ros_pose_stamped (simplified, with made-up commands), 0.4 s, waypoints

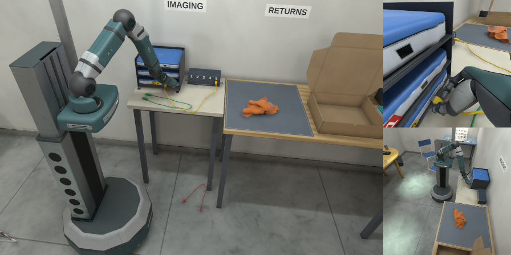R 333 519 841, -32 54 -78, 95 15 -28, 9, tips 20 15 126, 20 39 113, 6 40 64. Base. Camera 629 -952 1740, -7 77 -64, 99 11 2
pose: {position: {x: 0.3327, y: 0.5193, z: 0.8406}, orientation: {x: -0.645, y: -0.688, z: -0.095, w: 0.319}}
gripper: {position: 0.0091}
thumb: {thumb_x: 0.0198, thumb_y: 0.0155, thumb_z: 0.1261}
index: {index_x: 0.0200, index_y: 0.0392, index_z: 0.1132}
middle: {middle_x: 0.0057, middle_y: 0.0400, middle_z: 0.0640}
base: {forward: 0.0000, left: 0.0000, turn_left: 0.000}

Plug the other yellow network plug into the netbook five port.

pose: {position: {x: 0.3314, y: 0.5265, z: 0.8414}, orientation: {x: -0.642, y: -0.690, z: -0.093, w: 0.319}}
gripper: {position: 0.0000}
thumb: {thumb_x: 0.0213, thumb_y: 0.0256, thumb_z: 0.1251}
index: {index_x: 0.0194, index_y: 0.0343, index_z: 0.1100}
middle: {middle_x: 0.0056, middle_y: 0.0407, middle_z: 0.0643}
